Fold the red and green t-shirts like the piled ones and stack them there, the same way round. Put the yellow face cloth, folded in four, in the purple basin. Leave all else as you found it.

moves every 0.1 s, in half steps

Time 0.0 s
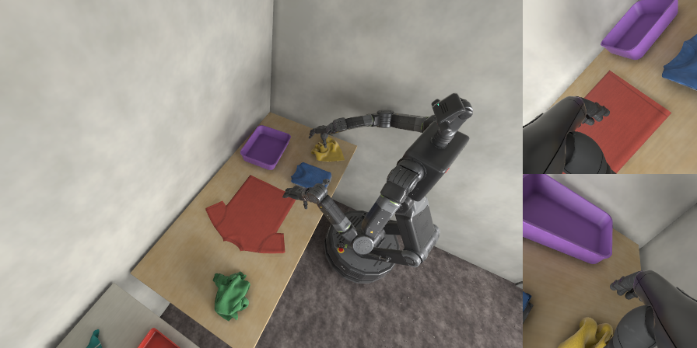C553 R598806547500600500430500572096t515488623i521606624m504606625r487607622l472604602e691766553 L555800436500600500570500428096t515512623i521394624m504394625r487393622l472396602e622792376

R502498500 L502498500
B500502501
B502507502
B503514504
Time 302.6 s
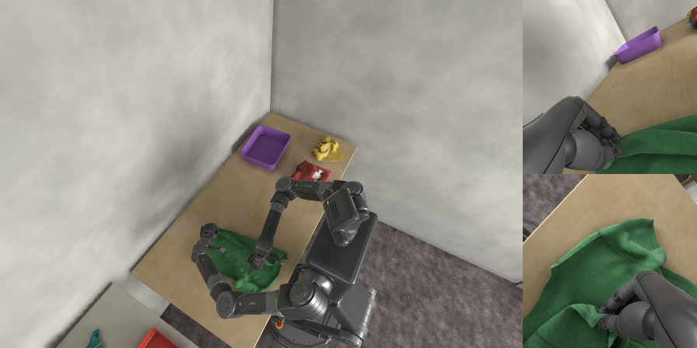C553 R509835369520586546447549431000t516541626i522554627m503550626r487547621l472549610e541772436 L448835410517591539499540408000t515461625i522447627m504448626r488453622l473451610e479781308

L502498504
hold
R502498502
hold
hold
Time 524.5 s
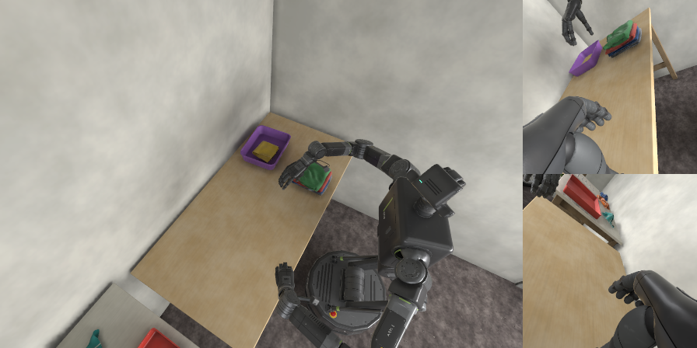C553 R547786453473596494423475441095t515492624i521602625m504602626r487600622l473594607e646770497 L536805337500599517496517402090t515505625i521400626m504400626r487402622l472403606e587749254

R516488484498508500500 L504476500i500494499
R516488484496508500500l499506497 L504478500i500496499r500494500l500495498
R516488484496508502500l499506497 L504478498l500498499
R516488484498508502500l499506497 L504478498r500498500
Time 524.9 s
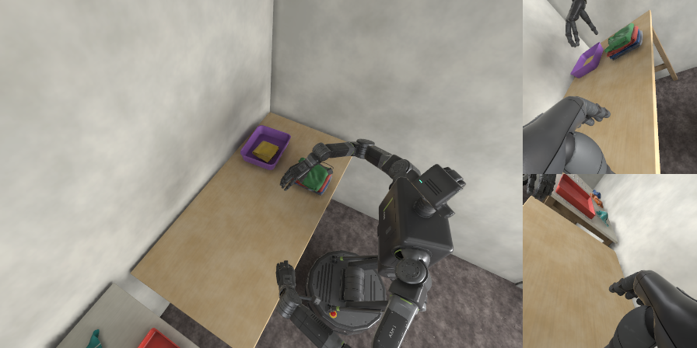C553 R550784449472596494420473447096t515488623i521601626m504606625r487607622l473599605e648770497 L536800336500599517496517402096t515512623i521397625m504394626r487394622l472397603e588748253

R516488484498508502500l499506497 L504478500l500499500
R516488484498508502500l499505497 L502478500
R516488484498508502500 L502478498
R516490484498508500500 L504478498
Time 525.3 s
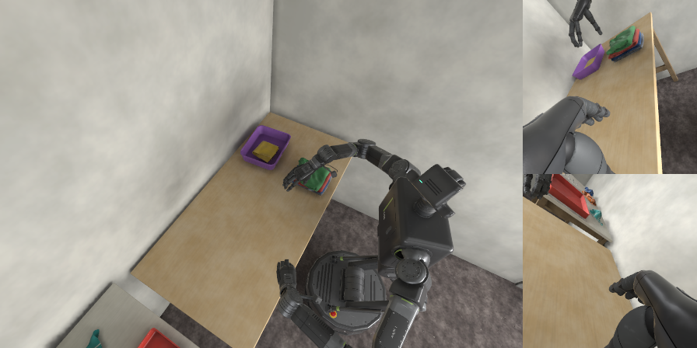C553 R553782445470595495417471452096t515488623i521601626m504606625r487607622l473601604e650770497 L537796336500599517496517402096t515512623i521396625m504394626r487393622l472397603e588746252

R516490484496508500500 L504478500
R514488484496508502500 L504480500
R510492492 L502486500
hold
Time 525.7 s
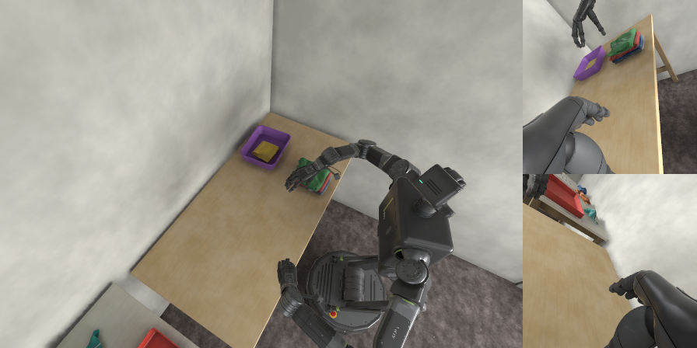C553 R555780443469595494415470456096t515488623i521601626m504606625r487607622l473601604e650771497 L537792336500599517496517402096t515512623i521396625m504394626r487393622l472397603e589745252

hold
hold
hold
hold
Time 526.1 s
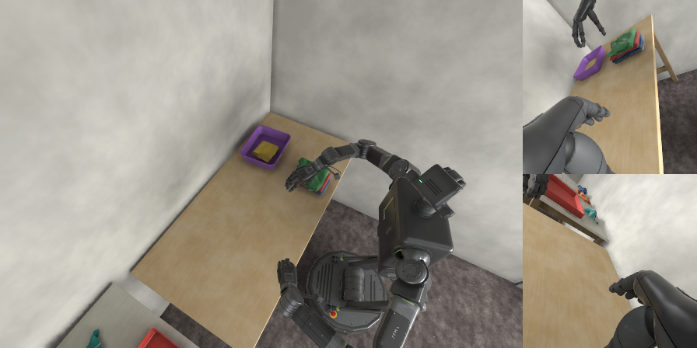C553 R555780443469595494415470456096t515488623i521601626m504606625r487607622l473601604e650771497 L537792336500599517496517402096t515512623i521396625m504394626r487393622l472397603e589745252

hold
hold
hold
hold
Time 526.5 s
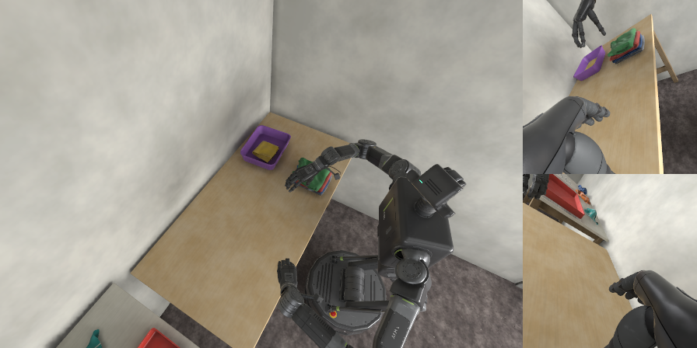C553 R555780443469595494415470456096t515488623i521601626m504606625r487607622l473601604e650771497 L537792336500599517496517402096t515512623i521396625m504394626r487393622l472397603e589745252

done
